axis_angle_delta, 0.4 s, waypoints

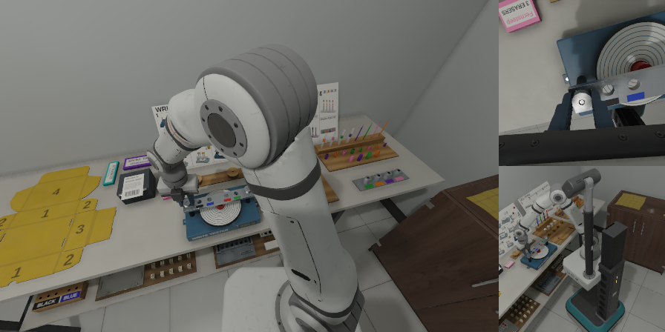R 357 362 977, 0 0 -100, 10 -99 0, 25. Base. Camera 3 150 1544, 68 0 -74, 0 -100 0

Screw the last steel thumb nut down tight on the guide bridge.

position: 0.0 0.0 0.2; rotation: 0.00 0.00 -1.00 11.3; gripper: 1.5
base: 0.0 0.0 0.0
